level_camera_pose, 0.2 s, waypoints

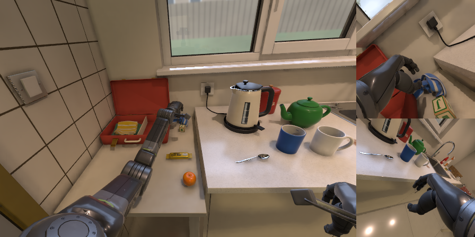R 325 374 177, 15 97 19, 61 -24 75, 49, tips 15 15 124, 24 79 125, 6 79 125, -10 40 66, -21 39 60. L -13 423 802, 16 78 60, -20 62 -76, 27, tips 15 -28 123, 24 -70 125, 6 -70 125, -10 -40 65, -21 -39 59. Base. Head 42 26. Camera 1357, -3 50 87, 100 6 0
R581593294515597519561476575049t500500500i500500500m500500500r500500500l500500500 L497606450516578560480562424027t500500500i500500500m500500500r500500500l500500500 B500500500 E500500

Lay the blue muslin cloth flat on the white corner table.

Ri500499500m500499500 L499608455514576563482564426032t499504500i500499501m500499501r500501501l500499501
